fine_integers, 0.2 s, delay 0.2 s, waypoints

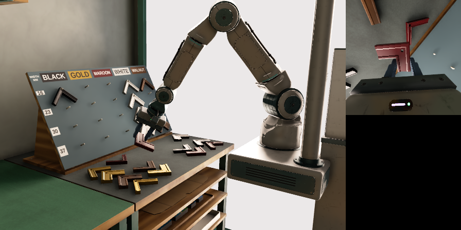R 563 205 92, 54 3 -84, 62 66 42, 36. Camera -277 1203 449, 55 -81 -20, -82 -57 1
56258,20472,9203,10603,23840,3505,3586

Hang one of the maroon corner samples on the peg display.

58949,15413,8746,17419,17387,7958,9
